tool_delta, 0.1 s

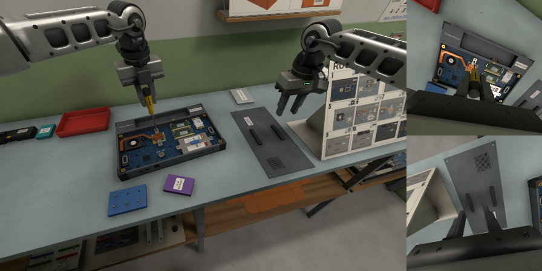R 262 328 420, 0 100 0, -98 0 -20, 40. L -168 299 432, -1 100 0, 87 1 50, 21. Base. Camera 1306, 0 72 69, 100 0 0

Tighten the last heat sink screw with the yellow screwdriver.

R500500500 L500501502499501556479 B500500500
